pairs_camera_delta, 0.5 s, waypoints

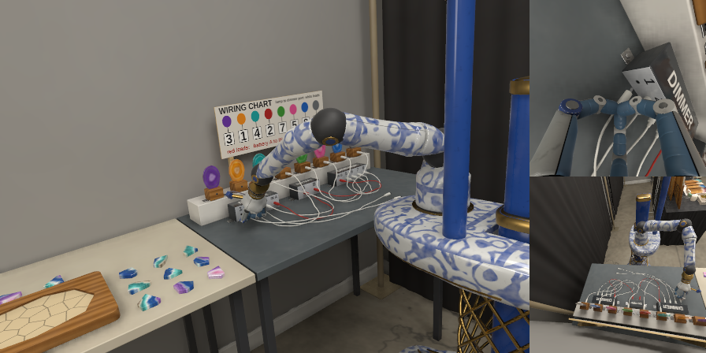R -60 154 1361, -21 64 74, 53 -56 64, 0, tips 0 -7 134, 5 4 131, -6 8 135. Base. Camera 1347, -11 -96 -26

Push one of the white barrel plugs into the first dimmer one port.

position x=-9 y=-2 z=+12 rotation rx=+0.4 ry=+1.3 rz=+0.8 grip=+5 thumb thumb_x=+0 thumb_y=+15 thumb_z=-11 index index_x=-14 index_y=-9 index_z=-12 middle middle_x=+18 middle_y=-15 middle_z=-19 | base forward=+0 left=+0 turn_left=+0.0
